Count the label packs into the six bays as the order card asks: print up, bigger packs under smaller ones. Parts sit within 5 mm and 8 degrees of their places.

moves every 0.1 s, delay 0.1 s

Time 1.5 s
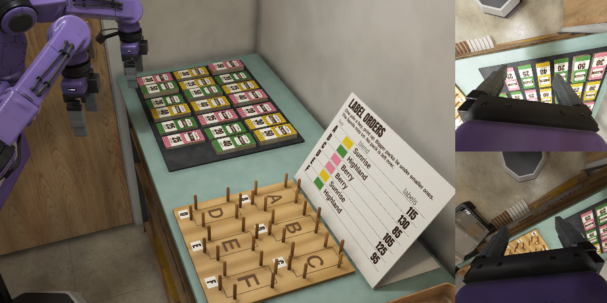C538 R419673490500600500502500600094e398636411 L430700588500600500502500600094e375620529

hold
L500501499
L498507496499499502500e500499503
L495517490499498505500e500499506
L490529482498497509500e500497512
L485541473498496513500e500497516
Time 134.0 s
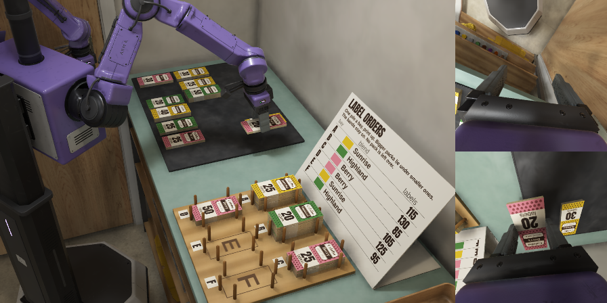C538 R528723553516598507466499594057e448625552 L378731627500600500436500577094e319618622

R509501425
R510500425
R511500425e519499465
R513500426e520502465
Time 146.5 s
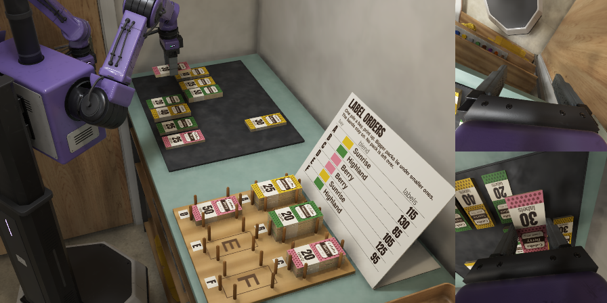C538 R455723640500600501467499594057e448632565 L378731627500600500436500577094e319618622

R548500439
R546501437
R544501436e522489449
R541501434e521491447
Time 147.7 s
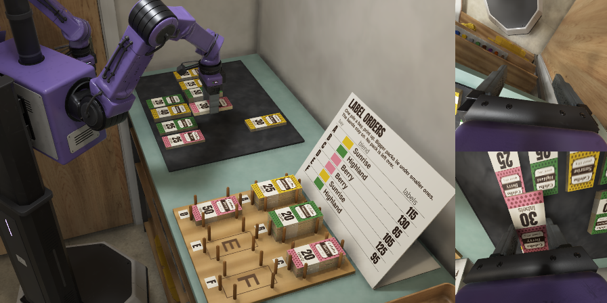C538 R489725581498600500466499594057e453620525 L379731626500600500436500577094e319618622

R513497469e452484533
R512498467e468492522
R514500455e473495518
R515500442e476496515
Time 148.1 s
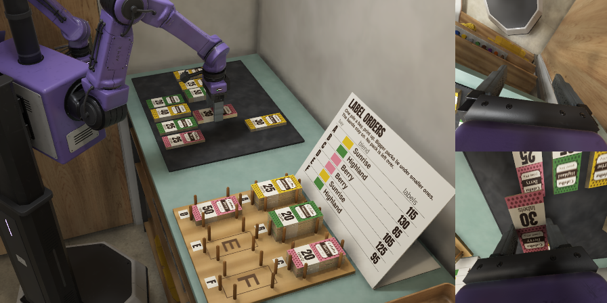C538 R493724570500600500466500594057e439616534 L378731627500600500436500577094e319618622

R514500431e480497511
R512500427e487498506
R509500425e493499502
R507501424e498500498
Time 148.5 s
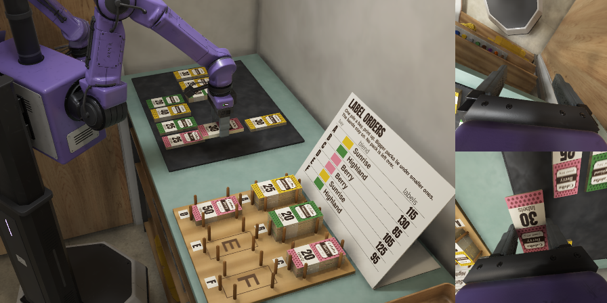C538 R497724548500600501466499594057e434615536 L378731627500600500436500577094e319618622

R505501423e502500495
R502500423e505500492
R499500423e509501492
R496501423e512502496
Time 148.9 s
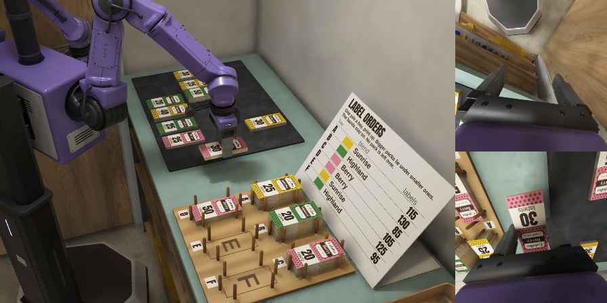C538 R499724524501600501467499594057e435615533 L378731627500600500436500577094e319618622

R494502423e517505500
R492503424e523507502
R491504428e528509503
R490506435e531511503
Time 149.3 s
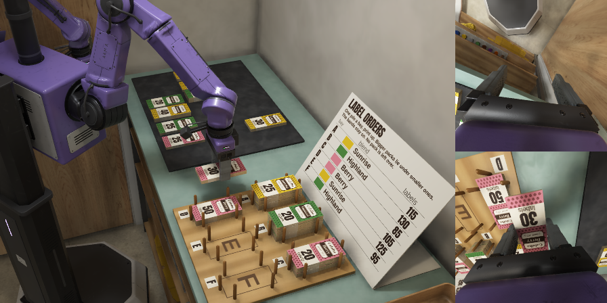C538 R497725500501600501466499594057e441616532 L378731627500600500436500577094e319618622

R492508449e530512504
R493509464499500501500e527511504
R496509480e520509505
R498507490e514507505
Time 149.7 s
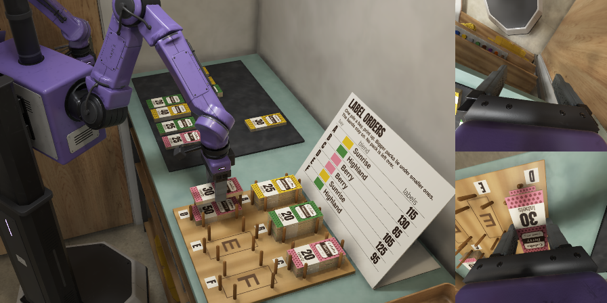C538 R494728486500600501467499594057e450619533 L378731627500600500436500577094e319618622

Re508505505
hold
R499500500
hold
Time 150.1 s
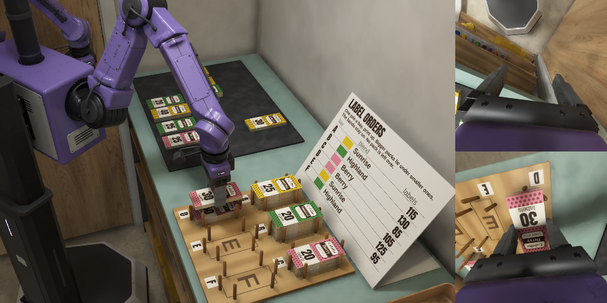C538 R494729485500600500467500594057e452621534 L378731627500600500436500577094e319618622

hold
R500503501
R500506502e506503503
R500511502e511506504
R499515501e513507504
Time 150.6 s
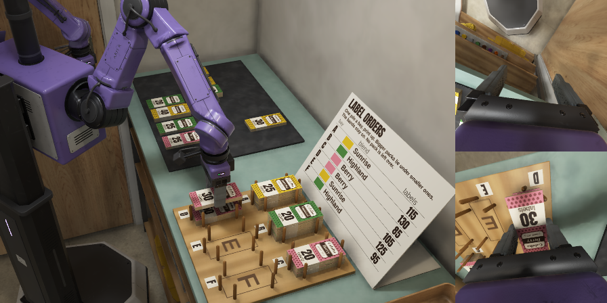C538 R494730485500600500467500594057e453621535 L378731627500600500436500577094e319618622

R499517500e513507499
R500518500e511506496
R500516500e510505494
R500515500
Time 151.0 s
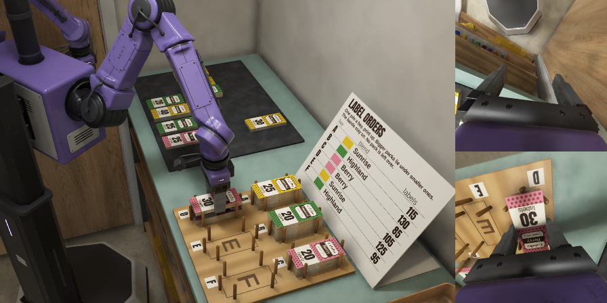C538 R494735485500600500467500594057e456623535 L378731627500600500436500577094e319618622

R500510500
R500507500500500500512
R500503500
hold
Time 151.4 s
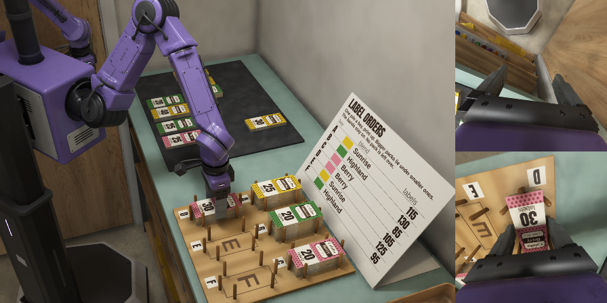C538 R494739485500600500467500594069e459624533 L378731627500600500436500577094e319618622

hold
hold
Re495496491
Re490492482
Re487490475
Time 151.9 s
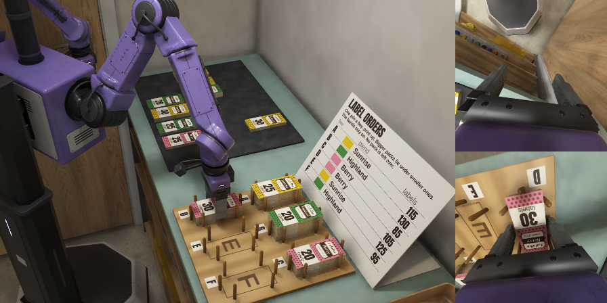C538 R494739485500600500467500594069e458623531 L378731627500600500436500577094e319618622

R500498500e485490474
R500490500e482489482
R500480503e479489495
R500468514e473488515
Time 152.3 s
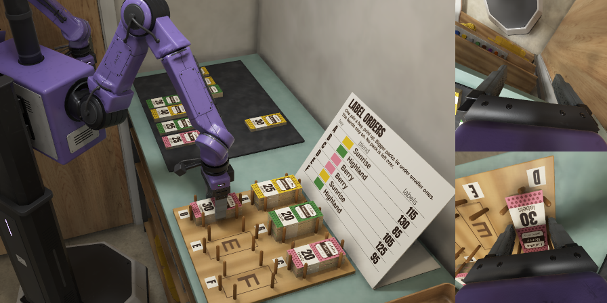C538 R494737486500600500467500594069e452620524 L378731627500600500436500577094e319618622

R499463529
R498466547
R496475561499500501500
R494486570499500502500
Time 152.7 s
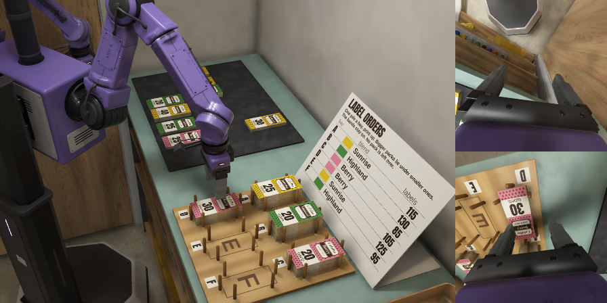C538 R494726497500600500467500594069e442617535 L378731627500600500436500577094e319618622

R491494574500500503500
R487499574500500503500
R484501574500500503500e467507536
R480502573500500503500e465508534
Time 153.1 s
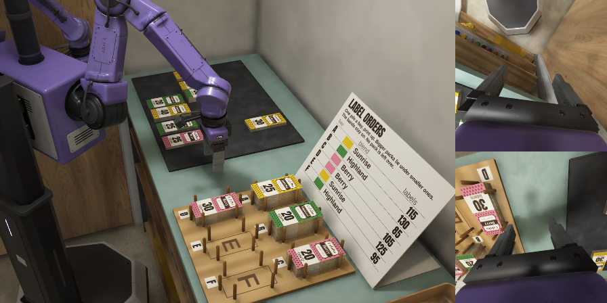C538 R491724521498600498467501594069e431618548 L378731627500600500436500577094e319618622

R477502573500500503500e464508528
R473503571500500503500e465503512
R470504570501500503500e469498496
R467506568501500503500e476493484
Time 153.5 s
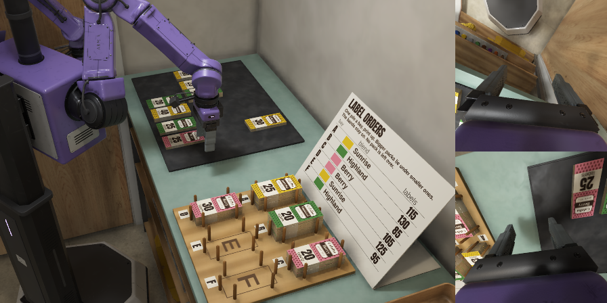C538 R484725541495600497467501594069e422620555 L378731627500600500436500577094e319617622

R466508566e484493482
R466513562501500502500e493494486
R467519555501500502500e505495489
R474523541e515496492
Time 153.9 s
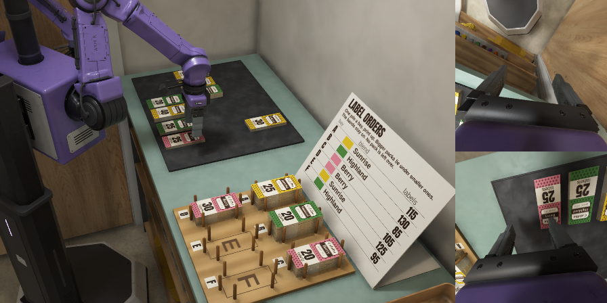C538 R473729563493600496467501594069e415618551 L378731627500600500436500577094e319618622

R483523526e519498497
R492518513
R497512505
hold
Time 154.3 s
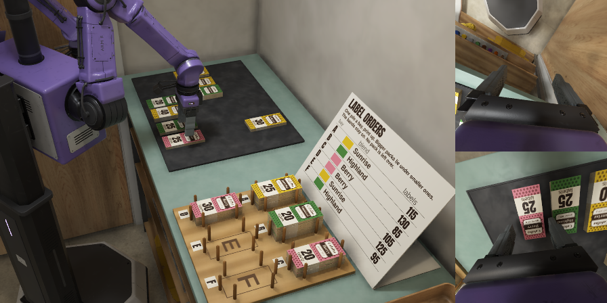C538 R469735570492600497467500594069e419618551 L378731627500600500436500577094e319618622

hold
hold
hold
R499506500
R499513500
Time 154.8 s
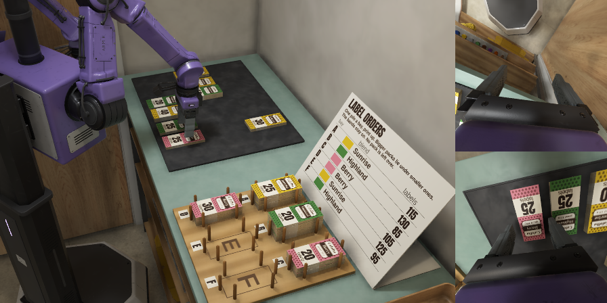C538 R468736570492600497467500594069e421618551 L378731627500600500436500577094e319618622

R499519500
R499520500
R500519500
R500516499
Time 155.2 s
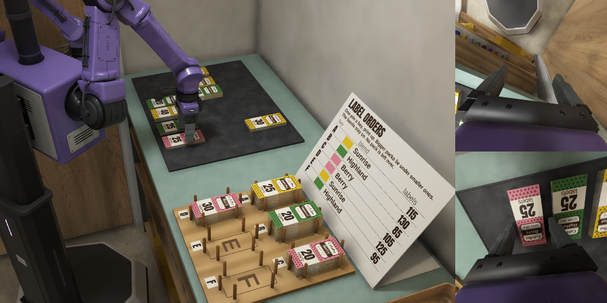C538 R468742570492600497467500594069e426619554 L378731627500600500436500577094e319618622

R500512499
R500508500
hold
hold
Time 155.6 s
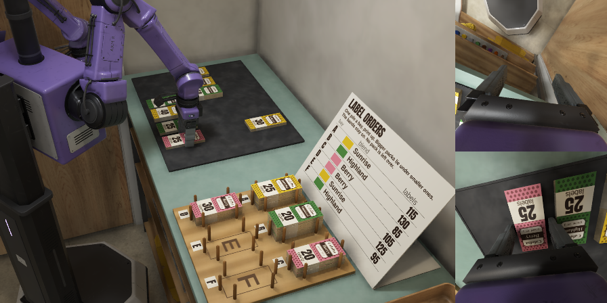C538 R468745570492600497467500594069e429620555 L378731627500600500436500577094e319618622

hold
R500500500500500500460
R500500500500500500460
R500500500500500500460
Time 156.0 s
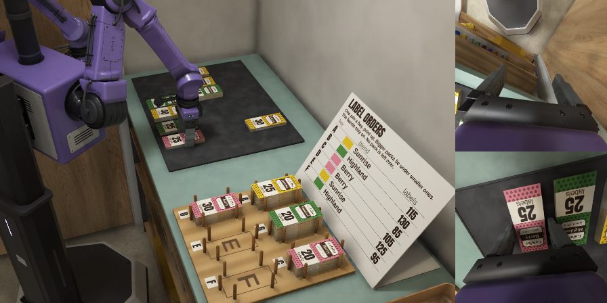C538 R468745570492600497467500594057e429620555 L378731627500600500436500577094e319618622

R500500500500500500490
R500498500500500500490
R500490499500500500490
R501479498
R506464494
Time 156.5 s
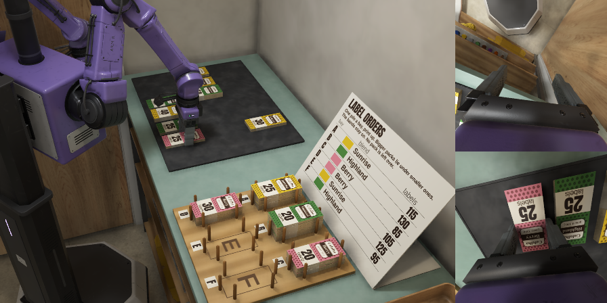C538 R468743570492600497467500594057e427620554 L379731627500600500436500577094e319618622

R513454489
R525453479e482491479
R535459468e494494485
R543470458e509496488
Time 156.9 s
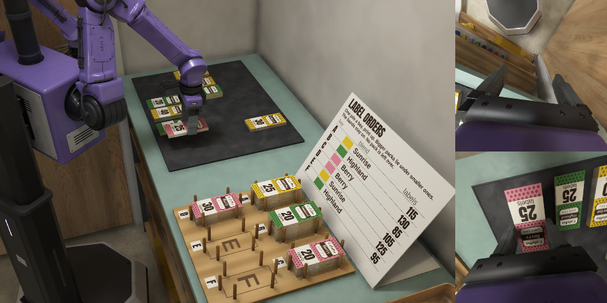C538 R474729565492600498467499594057e421616547 L378731627500600500436500577094e319618622

R546480451e521497488
R544490446e527500493
R541496441e528504503
R536499438e528508513
